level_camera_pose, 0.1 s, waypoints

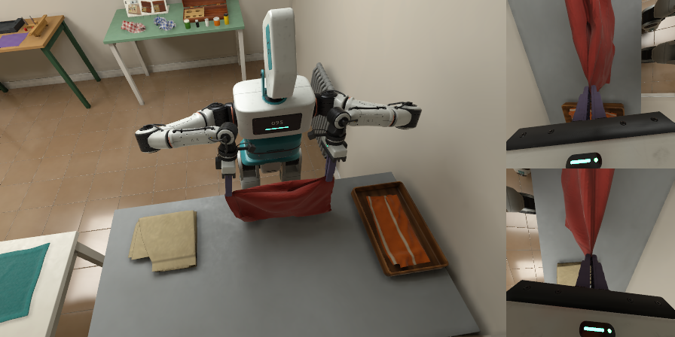R -132 837 478, -9 94 -33, 12 -32 -94, 3. L 267 837 537, 1 95 -31, -12 31 94, 5. Base. Camera 1143, -3 82 58, 100 4 0
R467709370491594467512468406003 L567709384501595469488531594005 B500500500

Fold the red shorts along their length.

R464713379494596473514474404005 L563713395501596474487526596007 B499500500
